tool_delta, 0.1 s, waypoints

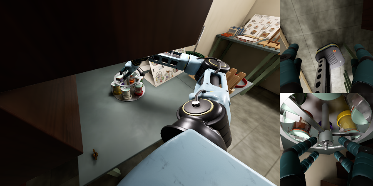R -94 375 543, -52 79 32, -53 -1 -85, 43, tips 19 -26 131, 19 33 131, -19 26 131, -19 -25 131. L -450 383 -341, 0 100 0, -30 0 96, 112, tips 19 66 131, 19 -66 131, -19 -66 131, -19 66 131. Base. Head -47 46. Camera 515, 0 72 69, 100 0 0

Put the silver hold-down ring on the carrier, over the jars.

R478501471501499500496t500501500i500496500m500500500r500500500 L500500500500500501500 B500500500 E501500
